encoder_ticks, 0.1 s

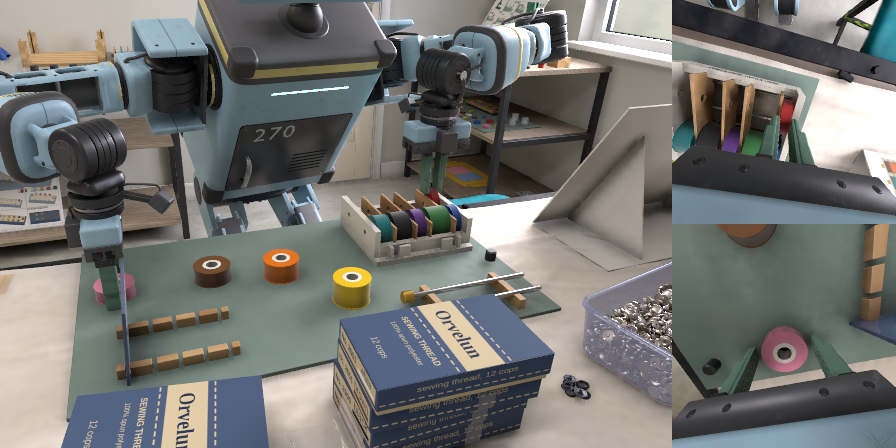R joints 106 86 -72 120 -92 89 -47, 411 -437 20, 0 0 -100, 99 -16 0, 73. L joints 144 37 -101 123 102 -83 75, 422 130 82, 0 0 -100, 15 99 0, 14. Torso joints 266. Base. Camera 1150 -496 454, -78 45 -44, 49 87 2
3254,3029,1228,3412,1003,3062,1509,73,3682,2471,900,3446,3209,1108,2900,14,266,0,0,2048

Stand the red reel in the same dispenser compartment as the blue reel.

3255,3029,1229,3412,1004,3064,1508,69,3692,2468,881,3447,3208,1123,2899,29,265,0,0,2048
